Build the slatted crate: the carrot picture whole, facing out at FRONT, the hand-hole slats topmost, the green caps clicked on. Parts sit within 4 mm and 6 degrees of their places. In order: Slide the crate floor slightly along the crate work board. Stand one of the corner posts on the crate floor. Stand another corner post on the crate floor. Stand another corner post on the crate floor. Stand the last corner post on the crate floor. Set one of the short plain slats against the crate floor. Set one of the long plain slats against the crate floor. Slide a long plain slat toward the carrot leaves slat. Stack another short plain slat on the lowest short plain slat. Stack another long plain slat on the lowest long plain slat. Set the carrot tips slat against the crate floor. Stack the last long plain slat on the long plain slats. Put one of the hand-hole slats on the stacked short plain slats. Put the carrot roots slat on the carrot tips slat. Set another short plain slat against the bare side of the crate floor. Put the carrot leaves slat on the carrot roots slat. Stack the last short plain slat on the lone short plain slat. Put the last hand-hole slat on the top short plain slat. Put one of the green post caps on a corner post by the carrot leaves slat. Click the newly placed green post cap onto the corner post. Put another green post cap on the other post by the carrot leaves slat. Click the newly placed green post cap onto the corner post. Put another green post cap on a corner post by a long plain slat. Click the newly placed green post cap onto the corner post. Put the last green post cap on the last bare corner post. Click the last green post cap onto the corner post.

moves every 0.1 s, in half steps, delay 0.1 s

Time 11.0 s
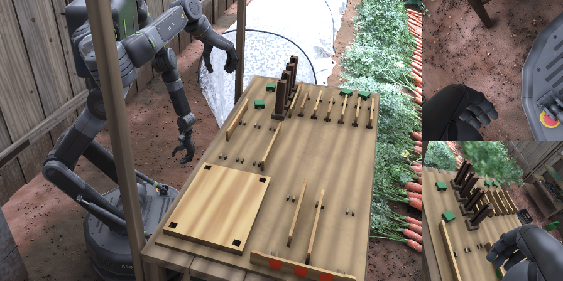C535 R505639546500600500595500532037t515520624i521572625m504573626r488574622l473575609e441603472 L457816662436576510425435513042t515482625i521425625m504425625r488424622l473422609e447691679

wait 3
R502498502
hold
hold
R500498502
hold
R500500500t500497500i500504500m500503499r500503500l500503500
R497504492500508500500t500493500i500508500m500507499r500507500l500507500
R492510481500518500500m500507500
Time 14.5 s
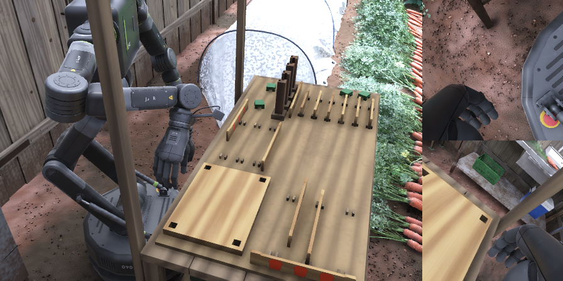C535 R475684466500600500463500407052t515513624i521580625m504581625r488580622l473583609e413618465 L457816662436576510425435513042t515482625i521425625m504425625r488424622l473422609e447691679

R497504490498510500500
hold
R500498502500500500500
hold
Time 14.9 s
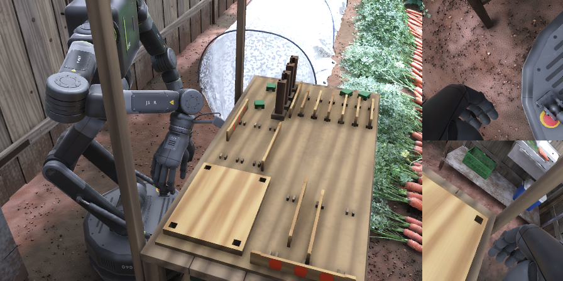C535 R475685464500600499457499410052t515513624i521580625m504581625r488580622l473583609e414619465 L457816662436576510425435513042t515482625i521425625m504425625r488424622l473422609e447691679

R502500502
R502514502
R502530502
R502540504
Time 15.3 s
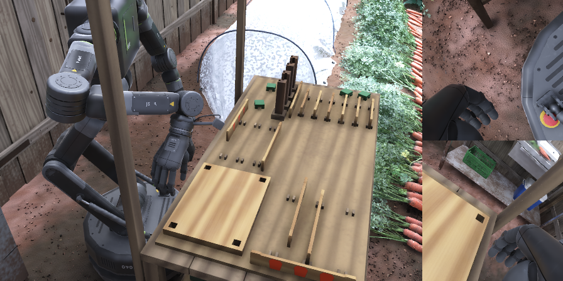C535 R475688464500600500456500410052t515513624i521580625m504581625r488580622l473583609e414619465 L457816662436576510425435513042t515482625i521425625m504425625r488424622l473422609e447691679

R502542504
R512530501
R522512498
R530502495
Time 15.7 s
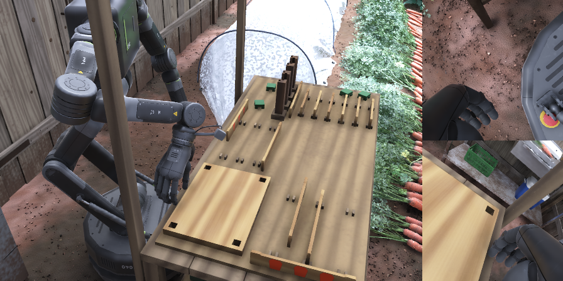C535 R476695464500600500456500410052t515513624i521580625m504581625r488580622l473583609e417620465 L457816662436576510425435513042t515482625i521425625m504425625r488424622l473422609e447691679

R532498494
R540498494t503499501
R542498493t504499501
R540498496i502499501
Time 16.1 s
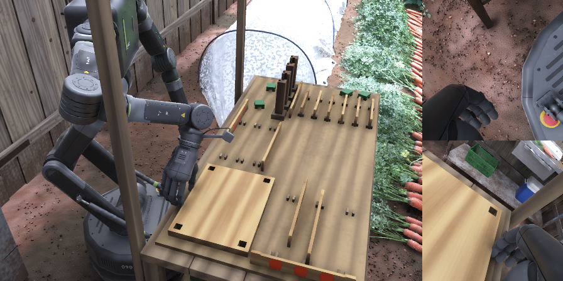C535 R481696462499600500456500410052t511514624i520581625m504581625r488580622l473583609e422621466 L457816662436576510425435513042t515482625i521425625m504425625r488424622l473422609e447691679

R536498498t506498501
R526496499
R514496500t507497500i503497500
R499494506t507498500
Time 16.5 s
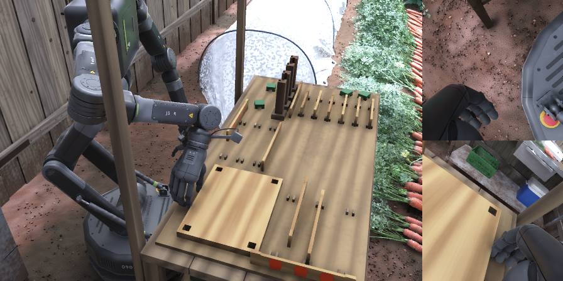C535 R486695462499600500456500410052t513514625i520581626m504581625r488580622l473583609e427621466 L457816662436576510425435513042t515482625i521425625m504425625r488424622l473422609e447691679

R487486510t506498500
R487466508t504498500
R491450505t500499500i499500500
R494450503t497501500i498501500
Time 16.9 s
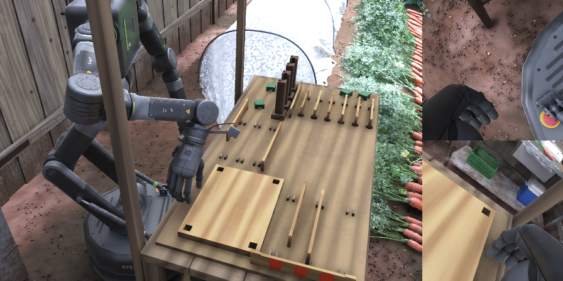C535 R484691463500600500457500410053t519512625i523579626m504581625r488580622l473583609e424620466 L457816662436576510425435513042t515482625i521425625m504425625r488424622l473422609e447691679

R496460502t496501500
R498478502
R500492502
hold
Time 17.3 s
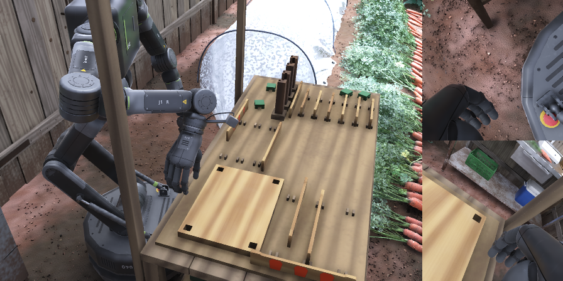C535 R483684463500600500457500410052t516513625i521580626m504581625r488580622l473583609e421619465 L457816662436576510425435513042t515482625i521425625m504425625r488424622l473422609e447691679

hold
B501500501
B508498511
B522494528
B535491544
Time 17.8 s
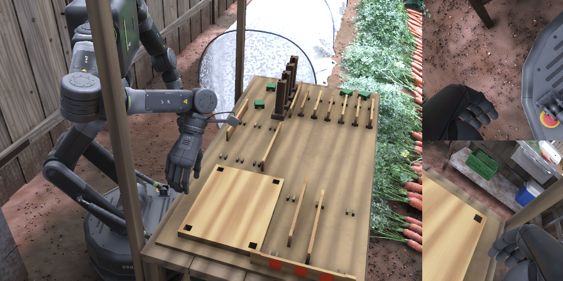C535 R485684463500600500457500409052t515513625i521580626m504581625r488580622l473583609e424619465 L457816662436576509425435512042t515482625i521425625m504425625r488424622l473422609e447691679

B543489554
B546489557
B540490550
B529493537
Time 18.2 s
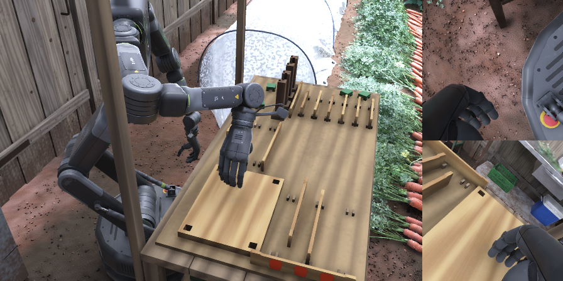C535 R524685471499600500472500404052t515513625i521580626m504581625r488580622l473583609e462619464 L466816663435576499424435500042t515482625i521425625m504425625r488424622l473422609e453691678

B513497518
hold
hold
hold
